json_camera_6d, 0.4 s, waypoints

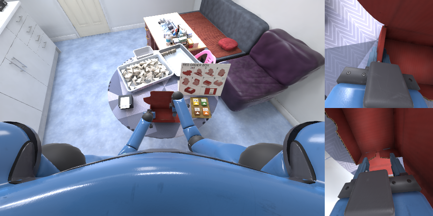R 101 29 915, 0 46 89, 4 -89 46, 62. L -104 42 968, 0 -13 99, 100 2 0, 14. Base. Head 0 62. Camera 898, 0 -47 -88
{"right": {"position": [0.101, 0.029, 0.915], "rotation": [-0.999, -0.029, 0.021, 0.035, -0.886, 0.462], "gripper": 0.062}, "left": {"position": [-0.104, 0.042, 0.968], "rotation": [0.020, -0.991, -0.135, 1.000, 0.020, 0.003], "gripper": 0.014}, "base": [0.000, 0.000, 0.000], "head": [-0.001, 1.082]}

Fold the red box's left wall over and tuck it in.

{"right": {"position": [0.101, 0.033, 0.920], "rotation": [-0.999, -0.029, 0.019, 0.035, -0.880, 0.474], "gripper": 0.062}, "left": {"position": [-0.105, 0.043, 0.971], "rotation": [0.040, -0.988, -0.150, 0.999, 0.035, 0.034], "gripper": 0.005}, "base": [0.000, 0.000, -0.001], "head": [-0.002, 1.082]}
